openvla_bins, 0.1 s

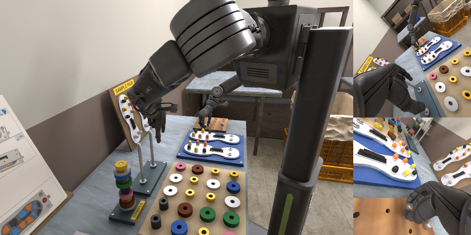R 170 46 1248, 3 91 40, -83 25 -50, 18, tips 13 24 104, 20 55 105, 5 54 105, -8 34 55, -18 33 50. L -52 56 712, 4 92 40, -14 40 -91, 38, tips 13 -5 104, 12 -73 105, 5 -36 63, -9 -33 55, -18 -33 50. Base. Camera 572, -3 -92 -40

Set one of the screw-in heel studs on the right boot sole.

128 128 128 128 128 128 2 128 128 128 128 128 128 128 128 128 128 128 128 128 128 128 128 128 128 128 128 128 119 128 128 128 128 128 128 128 128 128 128 128 128 128 128 128 128 128 128
